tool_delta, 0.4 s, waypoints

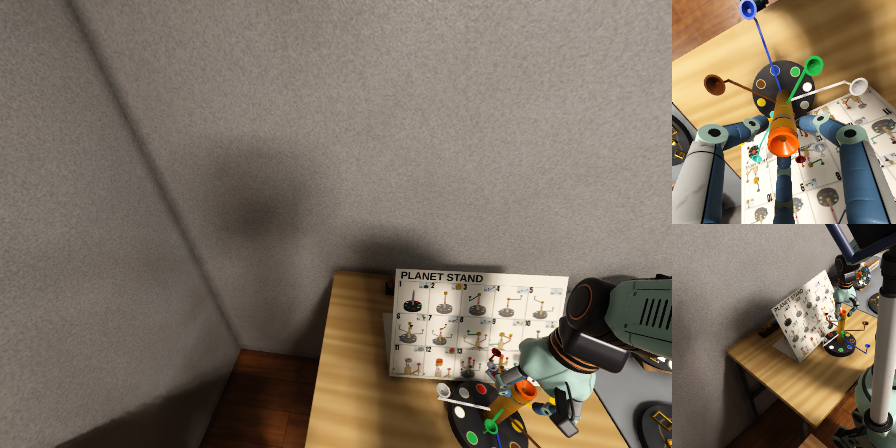R 349 525 171, 0 100 0, -49 0 87, 41, tips 0 -28 147, 24 15 147, -25 15 146. Base. Camera 733, 0 61 79, 100 0 0

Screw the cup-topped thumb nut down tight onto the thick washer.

R500500500500500392499i500500500m500500500 B500500500
